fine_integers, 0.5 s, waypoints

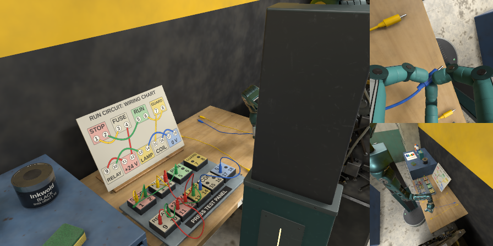R 319 186 72, 1 -45 -89, -86 -45 22, 9, tips 0 -14 136, 9 5 134, -12 7 136. Base. Camera -763 -89 757, 73 48 -48, 53 -85 -4
31867,18605,7163,23607,-13500,3417,907,0,-1383,13571,899,519,13405,-1238,715,13591,0,0,0

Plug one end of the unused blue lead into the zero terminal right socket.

20894,16698,13203,24166,-14528,2641,0,0,-887,13176,742,536,13414,-437,64,12844,1,0,0
